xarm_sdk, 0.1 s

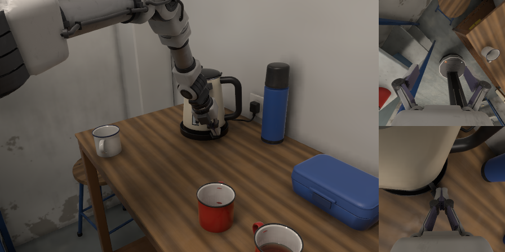R 704 -461 48, 43 -26 -87, -9 -96 25, 0. L 679 247 377, 0 0 -100, 0 -100 0, 96. Camera -247 -580 528, 88 19 -43, 20 -98 -4
right.set_servo_cartesian([704.3, -461.3, 47.9, 164.0, -25.7, 1.7])
right.set_gripper_position(0)
left.set_servo_cartesian([679.5, 247.5, 376.9, 179.9, 0.0, -0.1])
left.set_gripper_position(850)

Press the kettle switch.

right.set_servo_cartesian([704.8, -461.4, 52.9, 164.0, -25.7, 1.7])
right.set_gripper_position(3)
left.set_servo_cartesian([679.8, 247.3, 376.8, 179.9, 0.0, 0.0])
